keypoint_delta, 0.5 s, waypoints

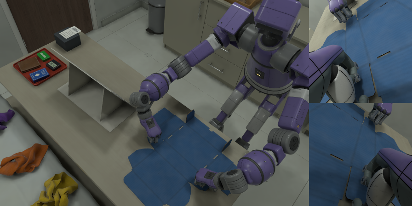R 27 1116 700, -1 100 1, 55 1 -84, 10, tips 15 14 109, 20 35 72, 6 44 75, -10 40 66. L 240 1116 477, 0 100 0, 80 0 -60, 10, tips 16 -15 109, 20 -35 72, 6 -43 75, -10 -40 66. Base. Camera 1121, 2 77 64, 100 -3 0

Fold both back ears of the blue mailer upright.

R513471487506501490495501507t501504497i500501500m500500500r500500500 L488472513490500507506500496t501495497i500500500m500500501r500500500 B500500500
